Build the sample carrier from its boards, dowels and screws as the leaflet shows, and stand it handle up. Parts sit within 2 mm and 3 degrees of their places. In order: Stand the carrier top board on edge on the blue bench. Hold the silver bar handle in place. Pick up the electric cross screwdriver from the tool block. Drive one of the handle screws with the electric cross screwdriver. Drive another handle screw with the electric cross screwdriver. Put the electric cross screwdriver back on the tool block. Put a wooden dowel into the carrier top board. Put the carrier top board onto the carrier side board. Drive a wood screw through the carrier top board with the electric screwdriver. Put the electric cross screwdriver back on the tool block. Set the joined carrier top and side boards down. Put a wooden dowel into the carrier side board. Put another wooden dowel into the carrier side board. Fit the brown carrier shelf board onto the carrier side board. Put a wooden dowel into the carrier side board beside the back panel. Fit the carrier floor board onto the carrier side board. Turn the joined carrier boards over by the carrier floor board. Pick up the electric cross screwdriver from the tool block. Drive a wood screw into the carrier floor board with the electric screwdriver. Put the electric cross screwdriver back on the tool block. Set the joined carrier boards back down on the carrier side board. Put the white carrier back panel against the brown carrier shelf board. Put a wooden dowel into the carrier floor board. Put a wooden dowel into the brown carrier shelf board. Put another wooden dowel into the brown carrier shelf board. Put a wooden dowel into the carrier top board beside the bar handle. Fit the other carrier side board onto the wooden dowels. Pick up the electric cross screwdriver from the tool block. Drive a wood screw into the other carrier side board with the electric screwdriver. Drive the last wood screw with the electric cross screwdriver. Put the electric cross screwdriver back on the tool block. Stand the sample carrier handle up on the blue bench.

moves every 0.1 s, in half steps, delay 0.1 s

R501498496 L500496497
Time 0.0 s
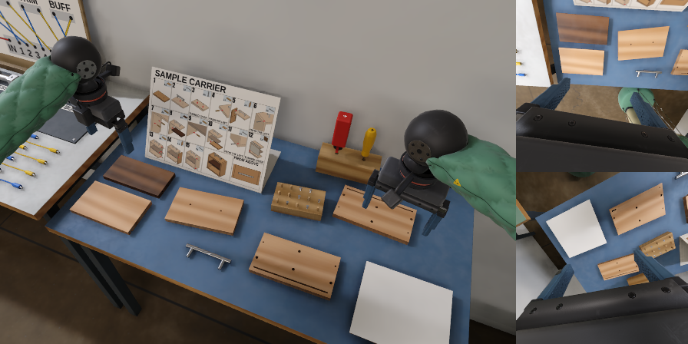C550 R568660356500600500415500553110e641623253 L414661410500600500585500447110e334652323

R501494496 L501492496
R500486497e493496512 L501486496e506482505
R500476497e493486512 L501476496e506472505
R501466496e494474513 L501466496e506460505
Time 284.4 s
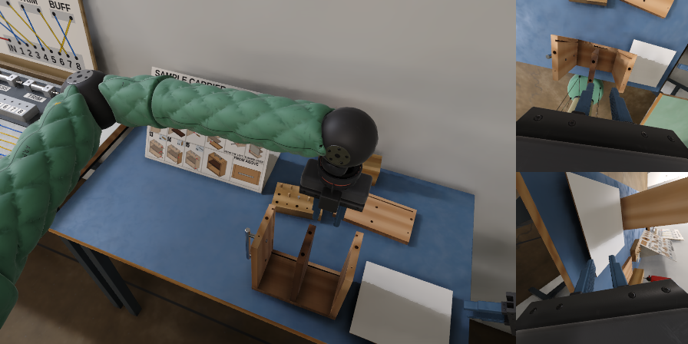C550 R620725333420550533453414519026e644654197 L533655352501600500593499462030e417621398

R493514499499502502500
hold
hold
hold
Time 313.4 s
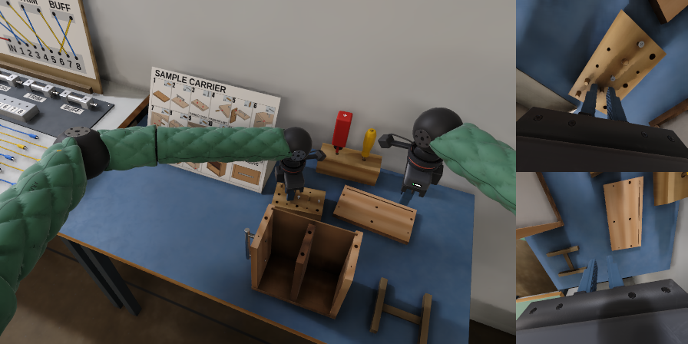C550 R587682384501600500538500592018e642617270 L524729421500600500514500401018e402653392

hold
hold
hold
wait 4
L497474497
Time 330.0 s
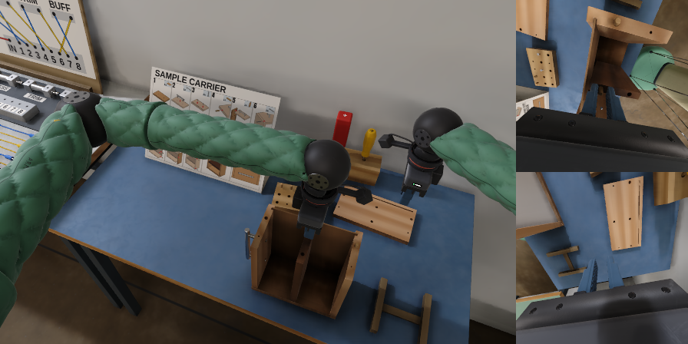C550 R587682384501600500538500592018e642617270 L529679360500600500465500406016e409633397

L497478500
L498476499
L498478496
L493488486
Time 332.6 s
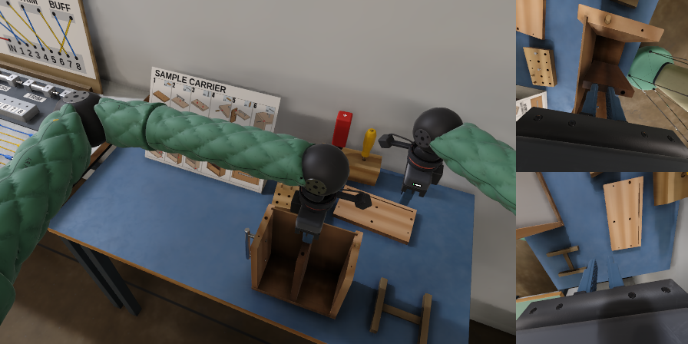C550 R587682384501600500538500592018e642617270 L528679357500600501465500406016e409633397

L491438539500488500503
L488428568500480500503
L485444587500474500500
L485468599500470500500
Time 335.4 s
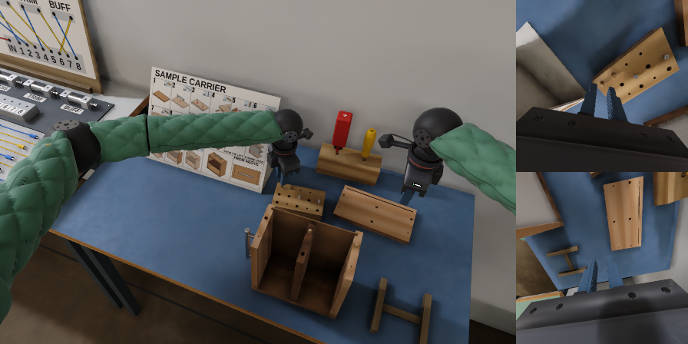C550 R587682384501600500538500592018e642617270 L519722430500600500539500408019e398650393

L498528499
L498516499
hold
hold
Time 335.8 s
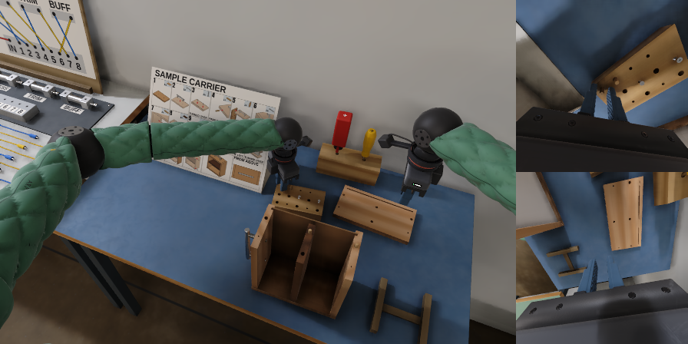C550 R587682384501600500538500592018e642617270 L519729430500600500539500408019e399653392

L498496499500500500481
hold
hold
hold
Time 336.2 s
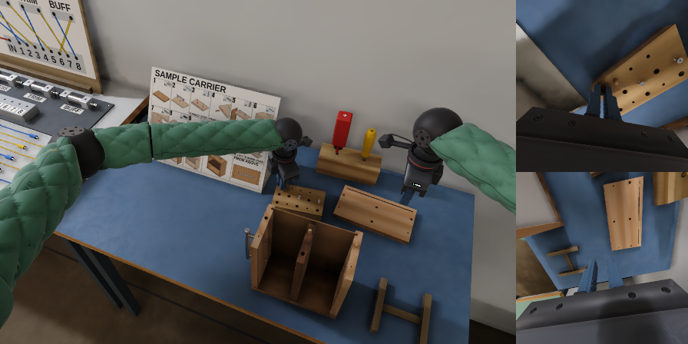C550 R587682384501600500538500592018e642617270 L519729430500600500539500408006e399653392

hold
hold
L497474497
L497452497e508480506
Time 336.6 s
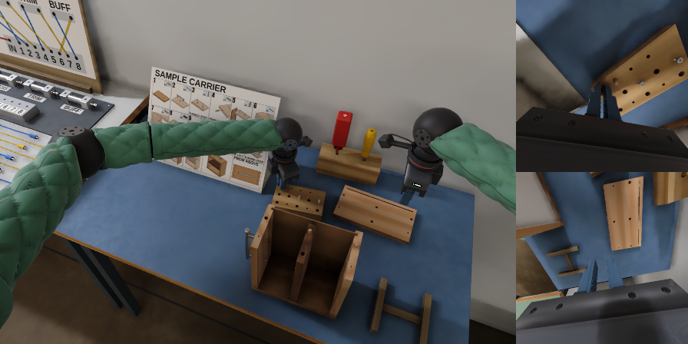C550 R587683384501600500538500592018e642617270 L519728430500600500539500408006e399652392

L497440497
L498438490500502500500
L500426472500508500500
L501410452500514500500
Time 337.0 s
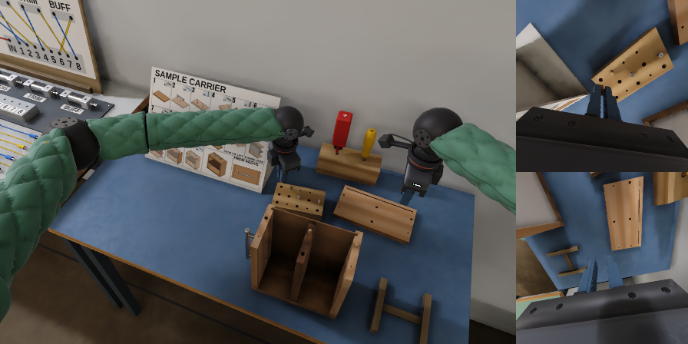C550 R587682384501600500538500592018e642617270 L519714428500600500537500407006e396646394

L500404440500516500500e499462510
L500402438500516500500
L500402435499516502500
L502406432499518502500
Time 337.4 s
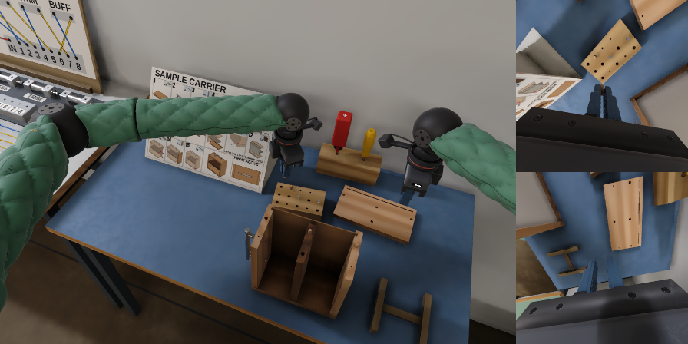C550 R587682384501600500538500592018e642617270 L519695415500600501526501403006e394638396

L504410430500518500500
L503414424500520500500e513468506
L503418419497520500500e516468506
L504420414497522500500e519472505
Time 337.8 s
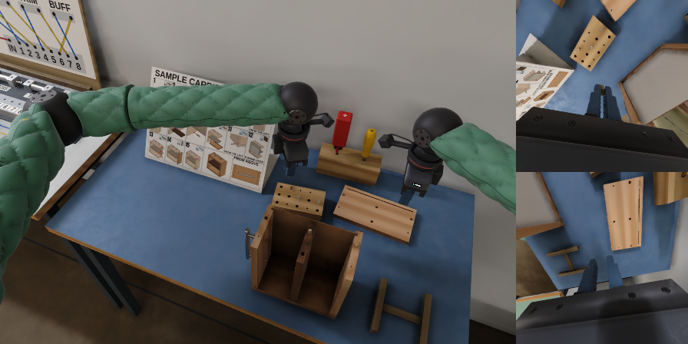C550 R587682384501600500538500592018e642617270 L521677400500600501512501401006e394630397

L503430409499524502500e522478505
L504438404500526500500e527478505
L505448397500526500500
L504458392498528499500
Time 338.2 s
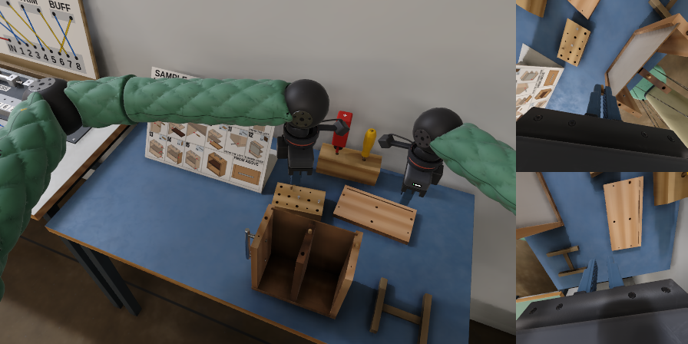C550 R587682384501600500538500592018e642617270 L522666383500600501497501400006e396626398

L504476392497528500500
L503494390499528502500
L503514390499528502500
L504530399500526500500e545524496
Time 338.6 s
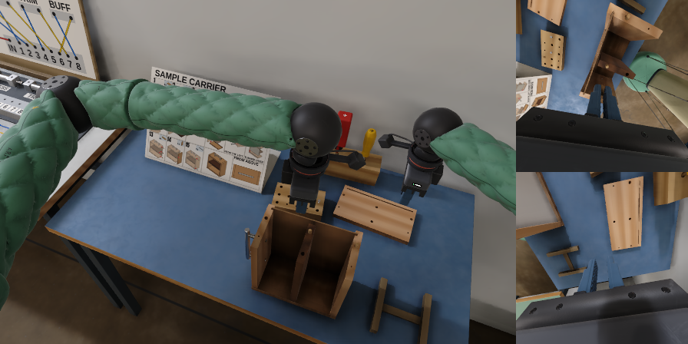C550 R587682384501600500538500592018e642617270 L523663358500600501474501403006e406625398

L503544424498520499500e529528496
L502548454498512499500
L498532480
L495512493
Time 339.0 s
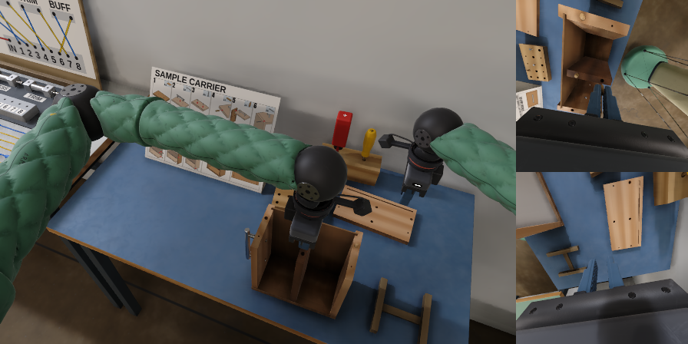C550 R587682384501600500538500592018e642617270 L524672347500600500465500406006e410629398

hold
hold
L500510500
L500522503500502500500
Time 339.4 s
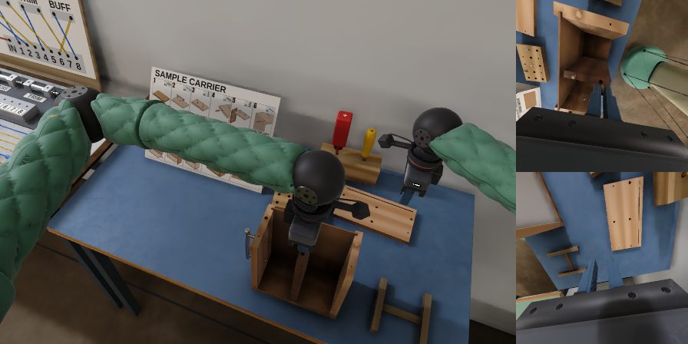C550 R587682384501600500538500592018e642617270 L524673347500600500465500406006e410631397

L499522502
L497512500
L498510499
L498508499
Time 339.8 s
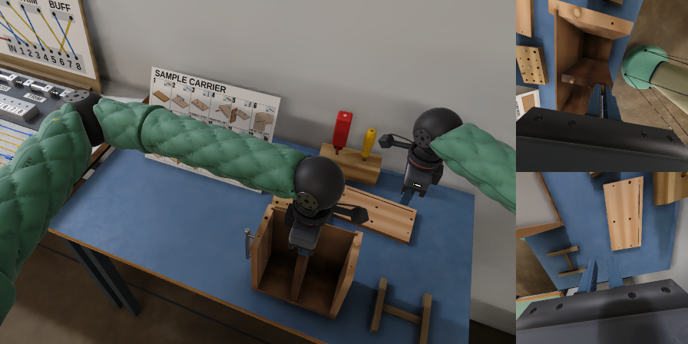C550 R587682384501600500538500592018e642617270 L524677348500600500464500407006e409633397

L497504497
hold
hold
L497508497
L496514499
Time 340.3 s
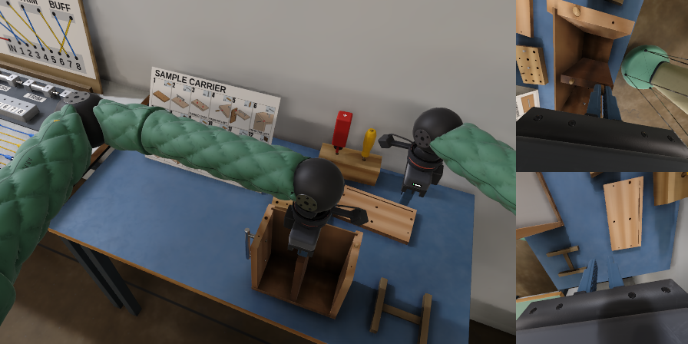C550 R587682384501600500538500592018e642617270 L524678347500600500464500407006e409633397

L496518499
L496520499
hold
hold
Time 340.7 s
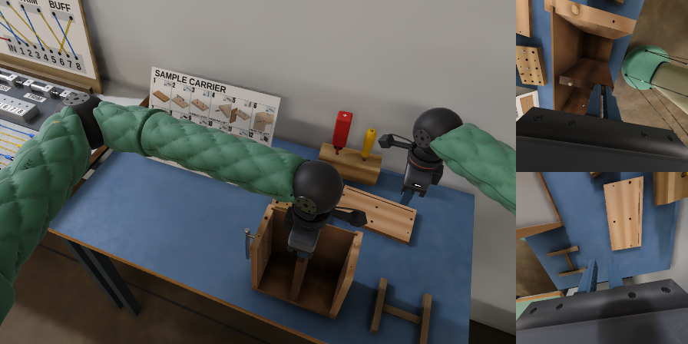C550 R587682384501600500538500592018e642617270 L524680348500600500464500407007e409634397

L497506497
L497500497499500502510
hold
hold
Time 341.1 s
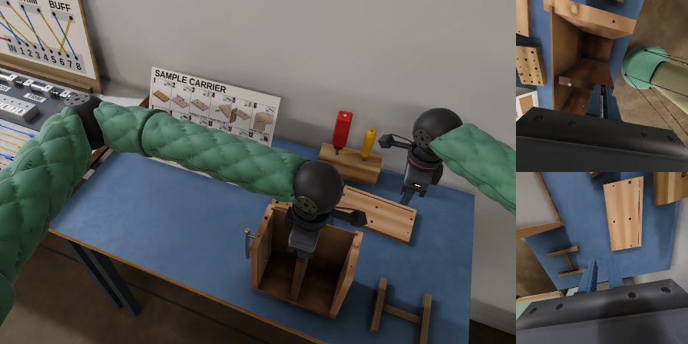C550 R587683384501600500538500592018e641617270 L524680348500600499464499407016e409635397

hold
L497494497
L497486497
L496478499
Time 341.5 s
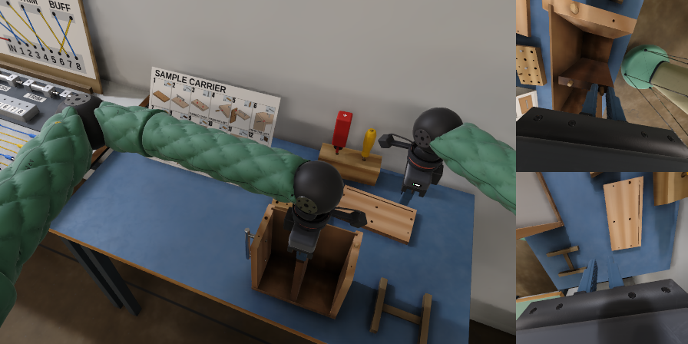C550 R587682384501600500538500592018e642617270 L524679347500600499464499407016e409634397

L497476500
L497478497
L493486486
L490494478
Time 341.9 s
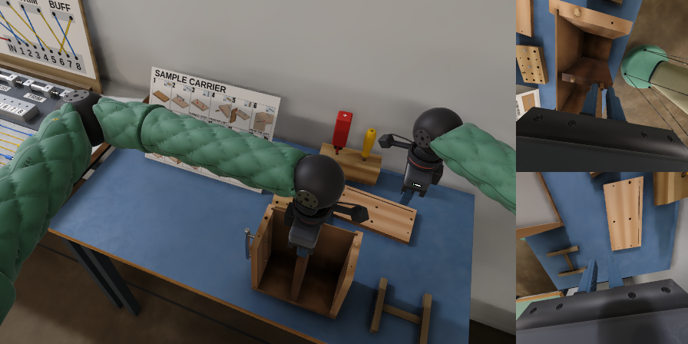C550 R587682384501600500538500592018e642617270 L524675347500600499464499407016e409632397

L491506482
L495512491
L495516496
L497522497
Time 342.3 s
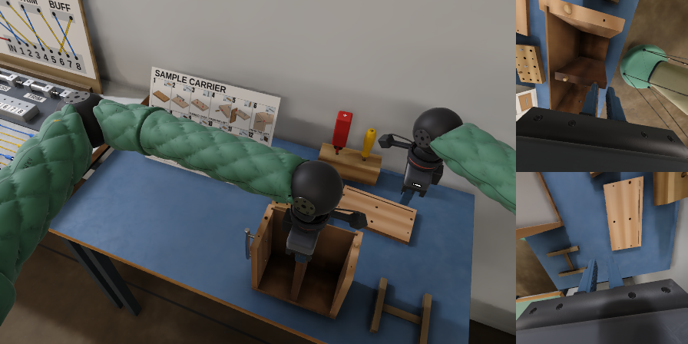C550 R587682384501600500538500592018e642617270 L523676345500600500464500407017e409633397

L497530497500500500500
L497534497
L496538499
L496542499
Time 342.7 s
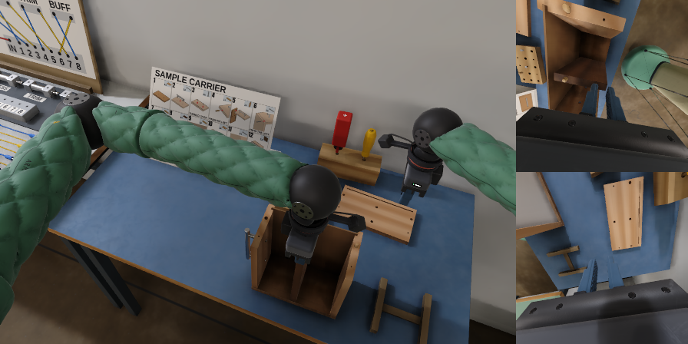C550 R586682384501600500538500592018e641617270 L523678344501600501464501407016e409634397

L496538499
hold
hold
L496526499
L496518499
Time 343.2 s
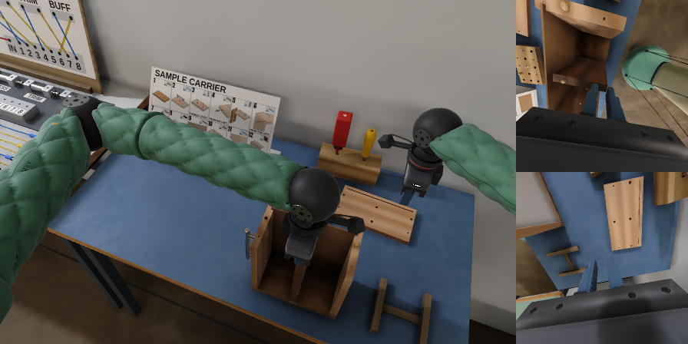C550 R587682384501600500538500592018e641617271 L523679344501600502464502407016e409635397

L496510499
L497504497
hold
hold
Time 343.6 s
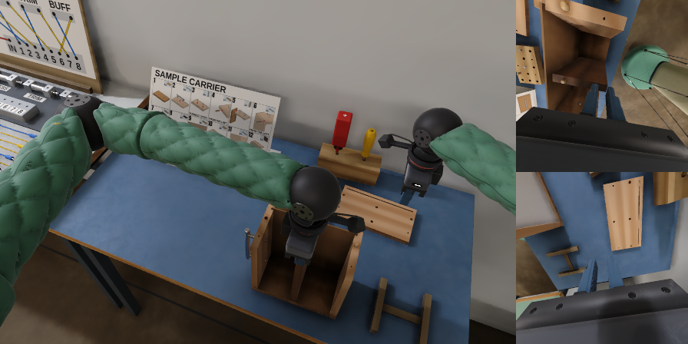C550 R587683384501600500538500592018e641617271 L523679344500600500464501407016e409635397

L496504499
hold
L497498503500500500503
L498468522500494500503
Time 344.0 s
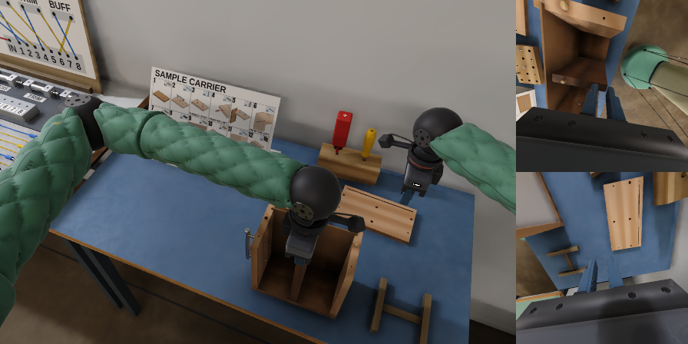C550 R587682384501600500538500592018e642617270 L523679344500600500464500407016e409635397

L498438546500488500500e491462505
L500430575500480500500
L501446595500474500500
L503470606500470500500
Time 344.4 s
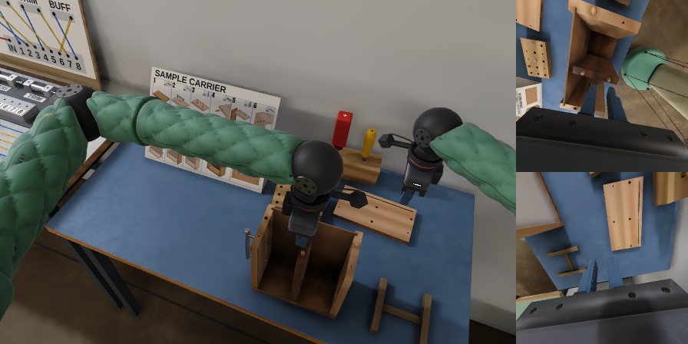C550 R587682384501600500538500592018e642617270 L523669356500600500474500403019e405627398

L501488611500470500500
L500510612500470500500
L501526608501472498500e488510498
L503542606503472500500e494516498
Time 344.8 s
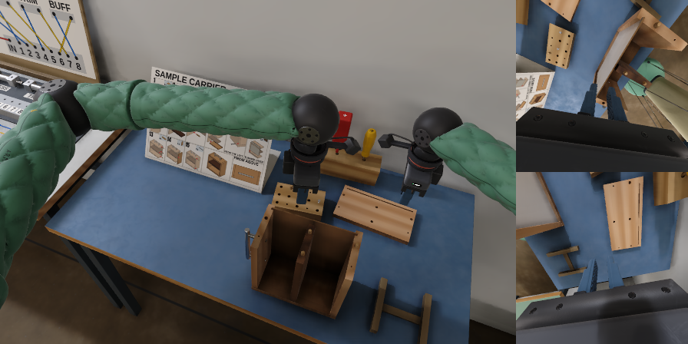C550 R587682384501600500538500592018e642617270 L524668379500600499496499400019e400627398

L500552599503474500500e500522497
L500564594501476498500
L501570587501476498500
L502578582501478498500
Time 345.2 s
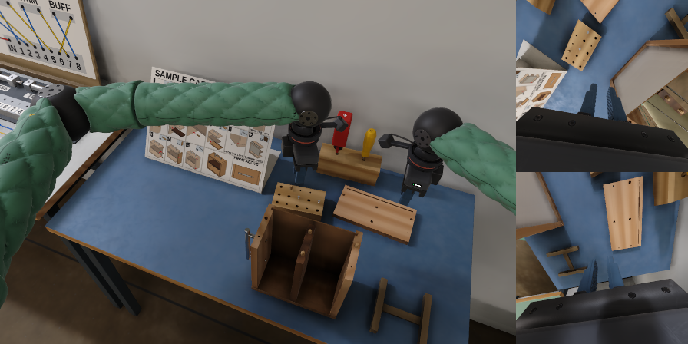C550 R587682384501600500538500592018e642617270 L525678398500600499512500401019e399630397

L501584577501480498500
L501588571503480500500
L500590565502482501500e528540492
L500594562503484500500e530540492
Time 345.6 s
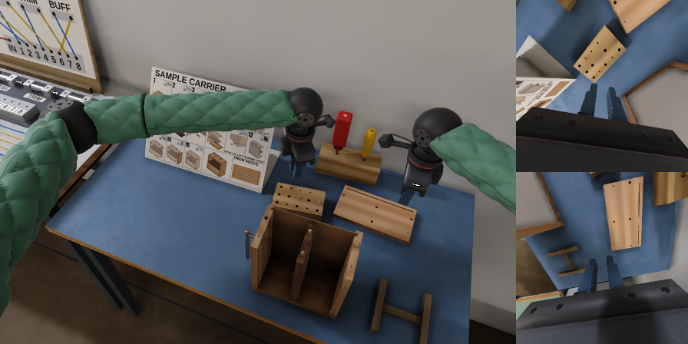C550 R587682384501600500538500592018e642617270 L526698417500600500529500404019e401640396

L501594558501484498500e535544490
L499592541501488498500e533548488
L499580523501494498500e530544489
L499550507
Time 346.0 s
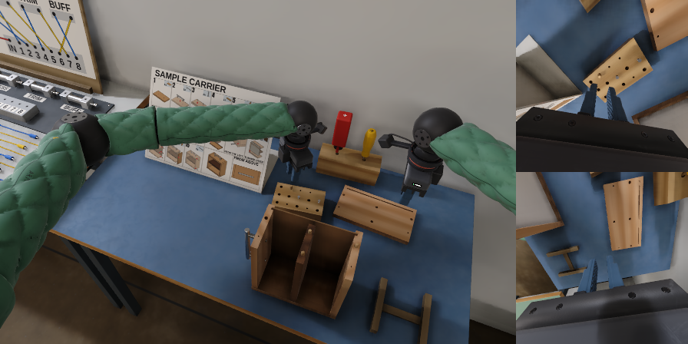C550 R587682384501600500538500592018e642617270 L526717428499600499538500408019e404648394

L500516500
hold
hold
L497514497
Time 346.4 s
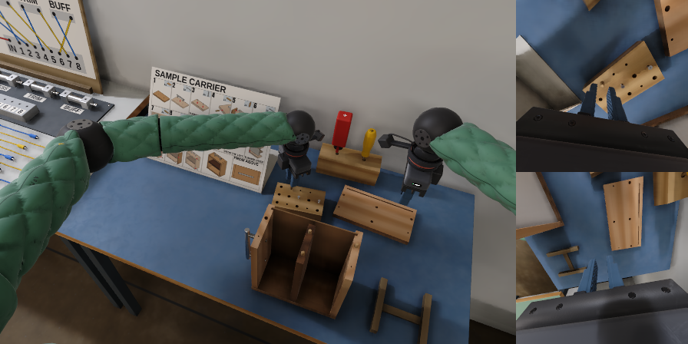C550 R587682384501600500538500592018e642617270 L526721428500600500538500408019e404649393

L497530497500498500500
L498536496
L500528497
L498514499
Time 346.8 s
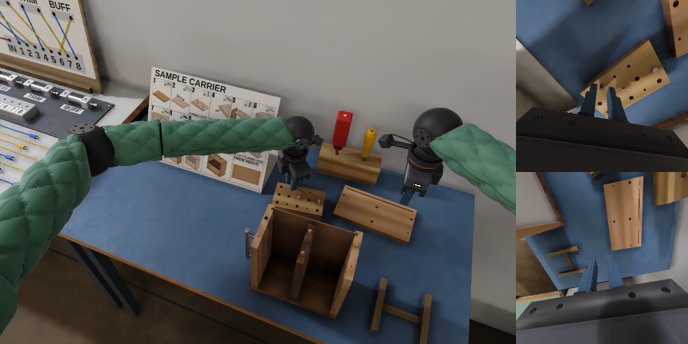C550 R587682384501600500538500592018e642617270 L526727428500600500539500408019e405652392

hold
hold
L496498499500500500481
hold
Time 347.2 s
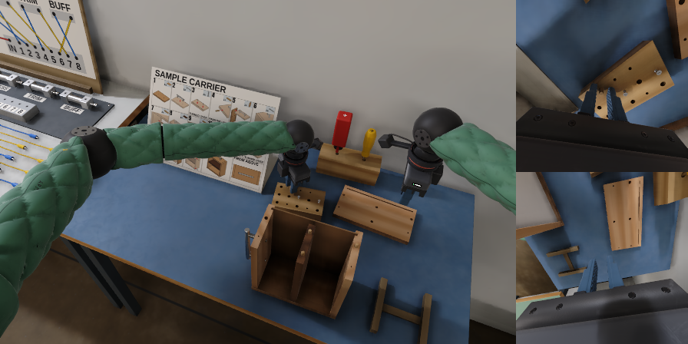C550 R587682384501600500538500592018e642617270 L526729428500600500539500408019e405653392

L498498499
hold
hold
hold
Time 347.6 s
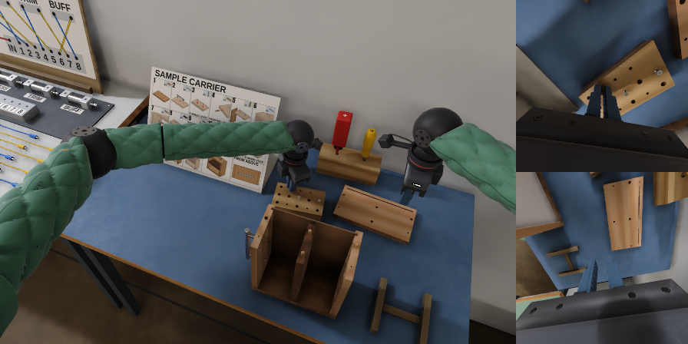C550 R587682384501600500538500592018e642617270 L526729428500600500539500408006e405653392

hold
hold
hold
L497476497
